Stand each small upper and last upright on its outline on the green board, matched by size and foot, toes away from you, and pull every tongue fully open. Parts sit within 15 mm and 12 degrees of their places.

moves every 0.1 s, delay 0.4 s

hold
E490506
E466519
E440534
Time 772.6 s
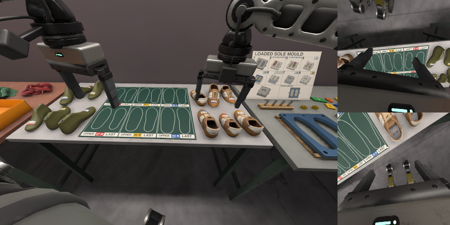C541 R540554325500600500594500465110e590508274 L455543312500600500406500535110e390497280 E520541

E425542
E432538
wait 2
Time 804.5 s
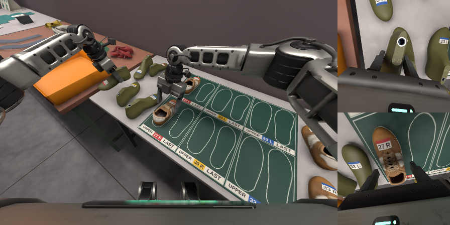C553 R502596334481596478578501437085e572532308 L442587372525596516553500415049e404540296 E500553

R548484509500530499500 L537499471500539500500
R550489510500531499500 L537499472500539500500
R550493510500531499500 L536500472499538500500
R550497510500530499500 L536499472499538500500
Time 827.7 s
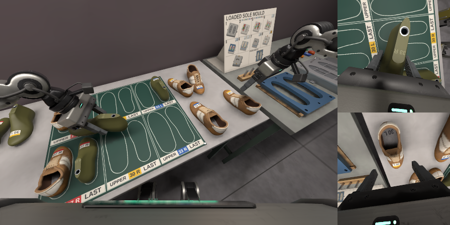C553 R594583352489597521412501453096e622524272 L451593307543590497494500400057e377538263 E500553

L562502507500529500500e561510550
L562502507500528499500e567507543
L560501506500527499500e568502534
L555500506501526500500
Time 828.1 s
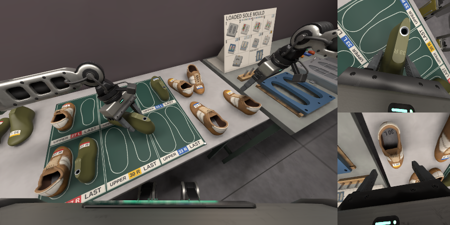C553 R594583352489597521412501453096e622524272 L478594310538590479452499412057e398545289 E500553

L545500505501521500500
L533500503500515499500
L519500502500509499500
L509500502501504500500
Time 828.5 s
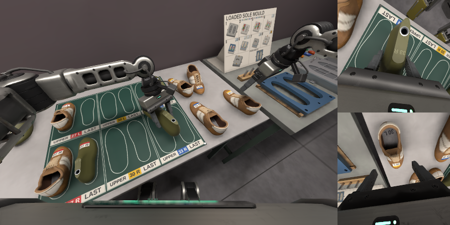C553 R594583352489597521412501453096e622524272 L507596313524590463417499445057e428546305 E500553

L503499501
hold
hold
hold
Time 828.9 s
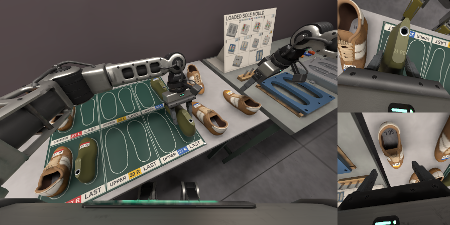C553 R594584352489597521412501453096e621524272 L517596314518590460409500458057e442546307 E500553

R497502502500498500500 L500503500
R495505503500496501500 L500507500499500499500
R496514502 L500511500
R499523501500499500500 L500513500500500500500
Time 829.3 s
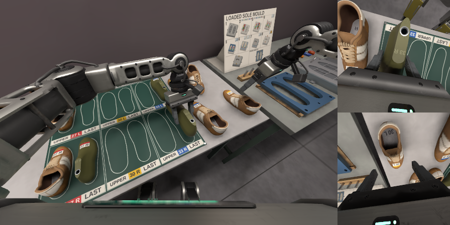C553 R594583352489597521412500453096e622524272 L518596315518590460409500459057e442546307 E500553

R501533500 L500514500
R501540500 L500513500
R500539500 L500511500
R499532500 L500509500
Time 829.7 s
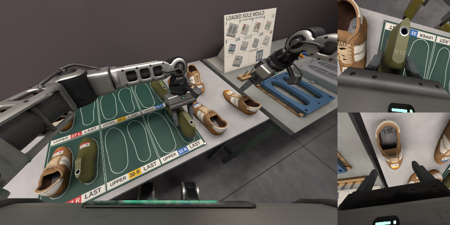C553 R593589353488597521414500450096e621526273 L518601314518590460409500459057e442549307 E500553

R500521499 L499506500
R500511499500500500473 L500503500500500500512
R500505500 L500502500
hold
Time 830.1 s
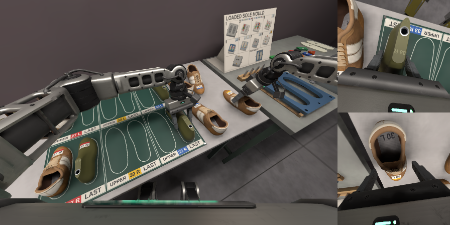C553 R593606353488597521414500450096e619531275 L518607314518590460409500459057e443551306 E500553

hold
R501500500 L500499500
R500497500500500500496 L500490500
R499494500 L500479501
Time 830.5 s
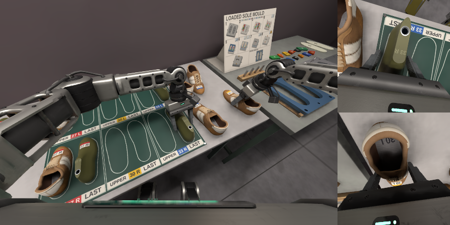C553 R593609353487597521414500449072e619532276 L518608314518590460409500459069e443552306 E500553

R494488501 L499466501
R487483501500502500500 L496456500500498500500
R476479501500503500500 L486451503501492500500
R466476502500504500500e494488510 L474453506501484501497
R457475502500506500500 L458464510502476502500
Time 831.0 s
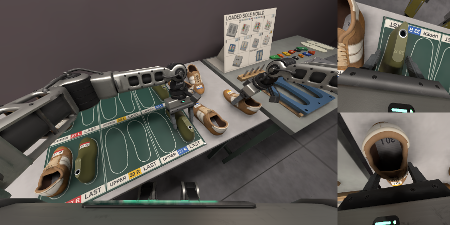C553 R592607353488597521414500450072e619532276 L518601315518590460409500459069e442547307 E500553

R452474502500507500500 L446476513502469503500
R449475501500507500500 L441489514502466503500
R449476502500507500500 L440498514502465503500
R450479502500507500500e476488523 L439502514502465504500
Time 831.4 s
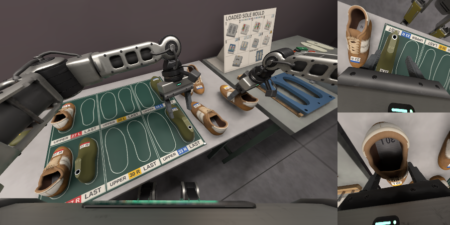C553 R580598354489597522411500454072e616527279 L509581317524591465418500443066e426539306 E500553

R450482502500507500500e472487524 L438503515501465504500
R450488502500507500500e469491524 L438503515500465504500
R449492502500506500500e465493524 L438503514500466504500
R450497502500506501500e464495522 L437503513500466505500
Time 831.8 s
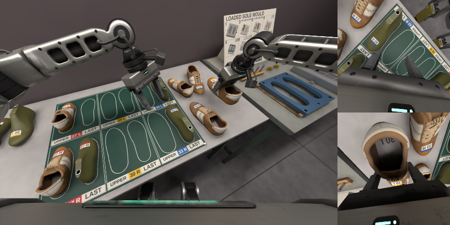C553 R558587355491597523407500464072e608523289 L483577323534593485457500410066e400536294 E500553

R450499502500507501500 L436502514499465505500
R450501502500507500500 L436502514498465504500
R450501502500507500500 L436502513498465504500
R450501502500507500500 L436502512498466504500
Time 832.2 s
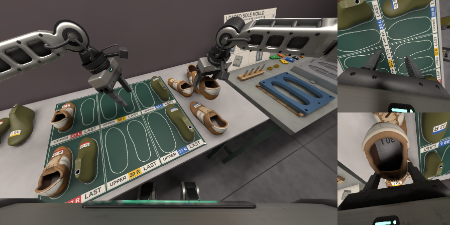C553 R535582355494597523403500474072e593518299 L455578329531595503510500400066e384533277 E500553

R450500502501507500500 L437502512498466504500
R451500502501507500500 L436502512497465503500
R453500501500506501500 L436501511496465503500e497495494
R458500501500505501500 L439501510496467502500
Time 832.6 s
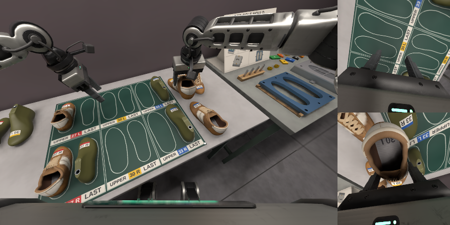C553 R513582356496597523401500485072e573519307 L427579335520597515560500420066e378532265 E500553

R465500501500504500500 L443501510497469502500
R474500501500504500500 L454501508498475502500
R482500501 L466501505498481501500
R490500501501501500500 L480500503499489501500
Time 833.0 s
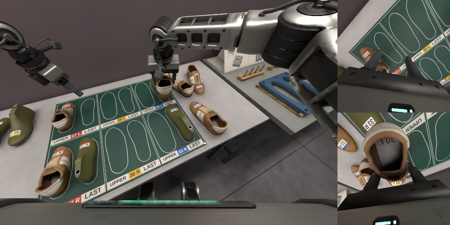C553 R492583357499597524400500495072e553521309 L398579341508598517592499462066e376530262 E500553

R495500500 L491500502500495500500
L497500501500498500500
hold
hold
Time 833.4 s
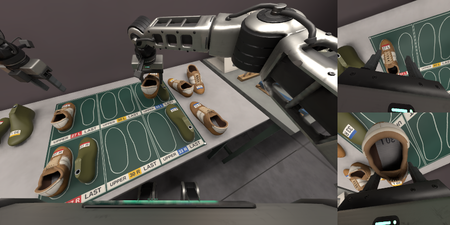C553 R481583358500597524400500500072e543522308 L380580343501599514600500496066e377530264 E500553

hold
hold
R501500501
hold
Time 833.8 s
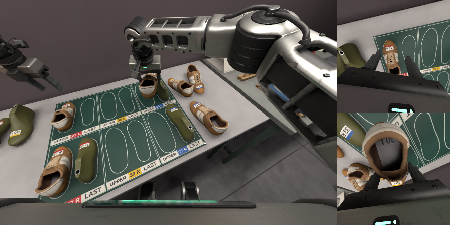C553 R480583358500597525400500500072e542522307 L378580344500599514600500499066e377530264 E500553

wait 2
B501500504
B503500515
B507500530
R498500500 B510500545
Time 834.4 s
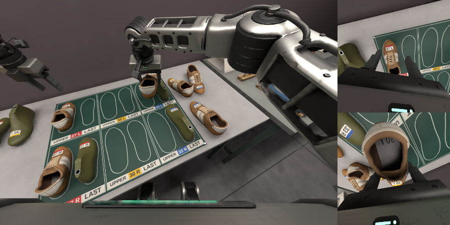C553 R481583358500597525400500500072e542522308 L378580344500599514600500499066e377530264 E500553

L499500500 B512501556
L499500499 B514501564
R499500499 L499500499 B515501568
B515501568
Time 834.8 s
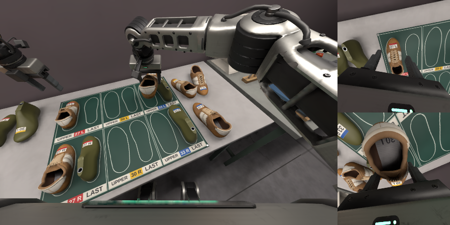C553 R480583358500597525400500500072e542522307 L378580344500599514600500499066e377530264 E500553

B514501563
R500499500 B512501555
B510500544
B507500530
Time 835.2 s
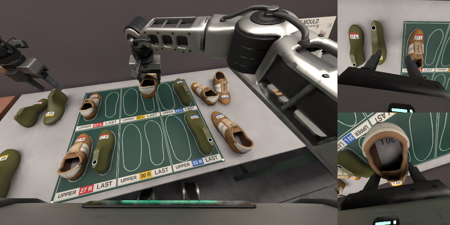C553 R480583358500597524400500500072e539522309 L378580343500599515600500499066e376530261 E500553

R501500500 L501500501 B503500514
R502500500 L502500501
hold
hold
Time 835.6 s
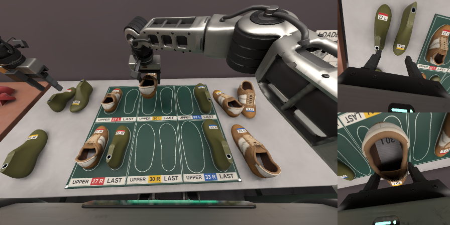C553 R480583358500597525400500500072e541522308 L378580344500599515600500499066e377530263 E500553

hold
hold
hold
R501508500
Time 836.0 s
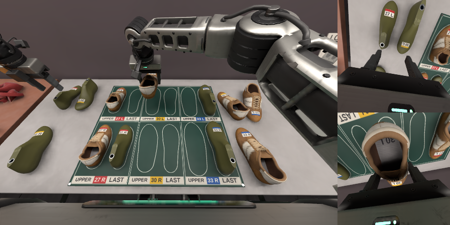C553 R481583358500597525400500500072e542522307 L378580344500599514600500499066e377530264 E500553

R501518500500501500500
R501526500
R500531500
R500533500
R500532500
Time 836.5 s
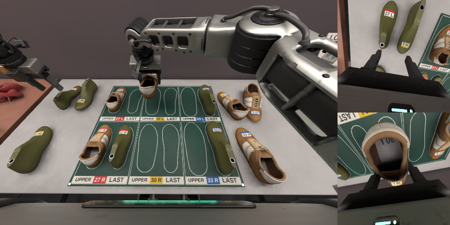C553 R481585358500597524400500500072e542524308 L378580344500599514600500499066e377530264 E500553

R500527500
R500522499
R500514500
R500508500500500500519
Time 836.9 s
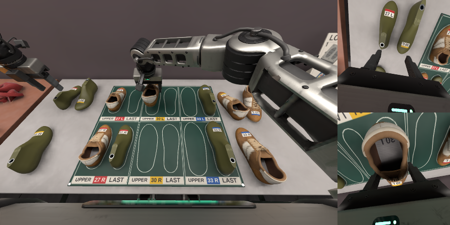C553 R481599358500597524400500501072e541532307 L378580344500599514600500499066e377530264 E500553

R500503500
hold
hold
R500498500
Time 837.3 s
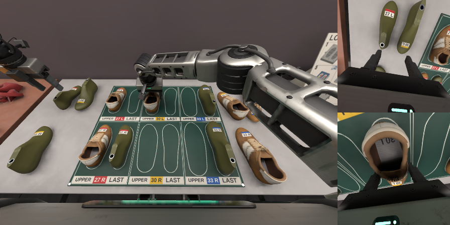C553 R481608358500597525400500501072e539536307 L378580344500599514600500499066e377530264 E500553

R500490500 L499501501
R501479500 L497503504501500500500
R501467500 L494505508502500500500
R503460500 L490506512503500500500
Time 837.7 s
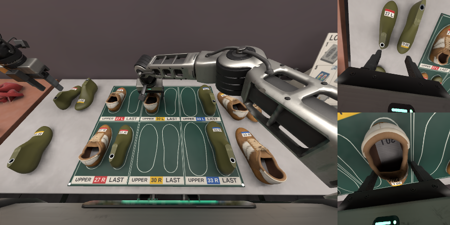C553 R481608358500597525400500501091e539536307 L378580344500599514600500499066e377530264 E500553

R514464499499501500500 L488507516503501500500
R529474498498502500510 L487509517503501500500
R545487497497502500500 L487509517504500500500
R557496495496503500500 L488508515504500501500
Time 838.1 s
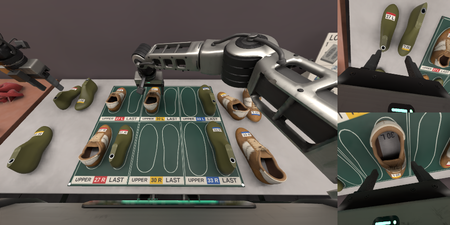C553 R482595358500597525400500501091e542528308 L376582347500599517600500499066e378531266 E500553

R563500495496503500500 L490507513503500501500
R564501495496503500500 L493507510502500500500
R564501494496503500500 L496505506
R564501494496503500500 L498503503501500500500
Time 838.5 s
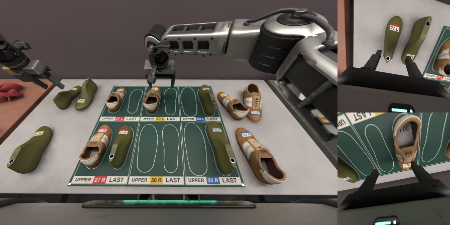C553 R500587356501598521400500504091e561522309 L370586354501598522600500498066e381533271 E500553

R564502495496503500500e545497481
R563502495496504500500
R563501495496504500500
R564503495496503500500
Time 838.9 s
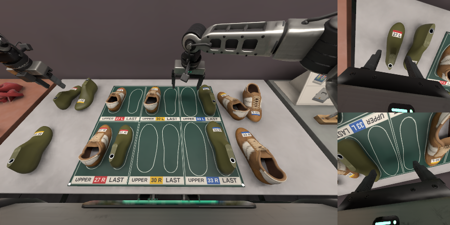C553 R529588354501599516400500509101e586522303 L368588358501597524600500498066e382534274 E500553

R563503495496503500500
R563503495496504500500
R563503495497504500500
R563503495497503501500
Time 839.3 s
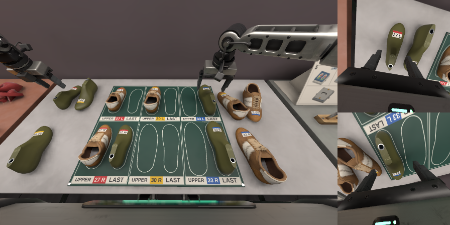C553 R561588351501600509401500515101e603522293 L368588358501597524600500498066e382534274 E500553

R561502495497503501500e516500481
R557502495497503500500
R546502497497502500500 L500501500
R534502497498502500500
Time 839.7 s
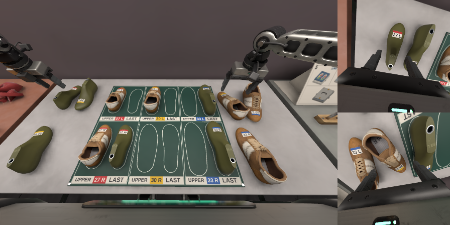C553 R589590349500600504402499520101e615524282 L368588358501597524600500498066e382534274 E500553

R521501499
R510500499
R503500500
hold
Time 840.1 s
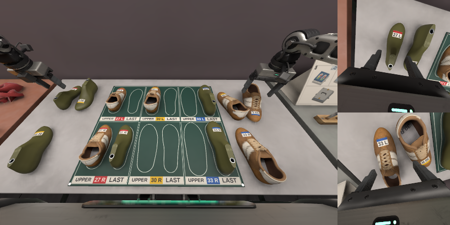C553 R606591347499600501403499523101e618525276 L368588358501597524600500498066e382534273 E500553

hold
R500500500499500500500
hold
hold
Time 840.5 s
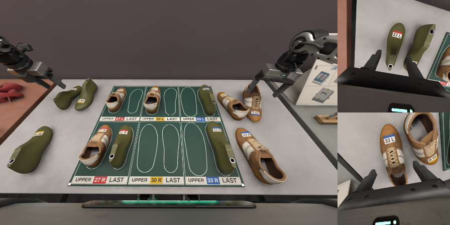C553 R609591347500600501403500523101e619525276 L368588358501597524600500498066e382534274 E500553

L500510500
L500521500
L499530500
L499534499
L500532499
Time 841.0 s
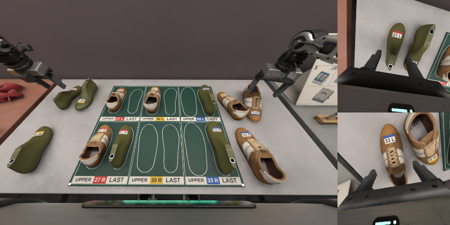C553 R609591347500600500403500523101e619525276 L368589358501597524600500498066e382535274 E500553

L501526500
L500517500
L500509500500500501460
L500503500500500501460
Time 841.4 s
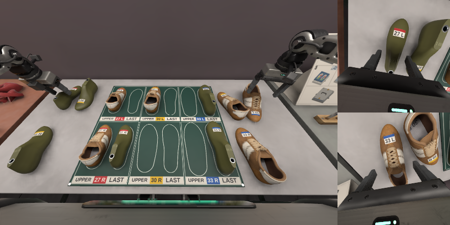C553 R609591347500600500403500523101e619525276 L368602357501597524600500498066e384540275 E500553

L500501501500500500460
L500500501500500500490
L500499500500500500490
L500492500500500499490
